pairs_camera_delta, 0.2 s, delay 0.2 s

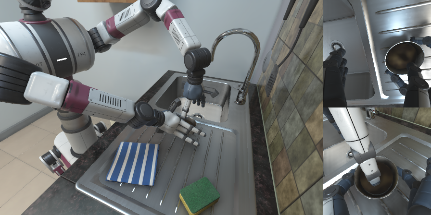R 103 69 645, 74 19 64, 48 51 -71, 79, tips 0 -52 145, 23 100 131, 0 44 147, -23 100 131. L 131 15 675, 3 79 62, -59 51 -62, 126, tips 0 76 145, 23 -74 147, 0 -74 147, -23 -74 147. Camera 1375, 0 -81 -58

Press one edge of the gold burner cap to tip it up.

R: position x=+0 y=+0 z=+0 rotation rx=+0.1 ry=-0.1 rz=+0.0 grip=-17 thumb thumb_x=+0 thumb_y=+31 thumb_z=-4 index index_x=+0 index_y=-11 index_z=+8 middle middle_x=+0 middle_y=-45 middle_z=-13 ring ring_x=+0 ring_y=-11 ring_z=+8
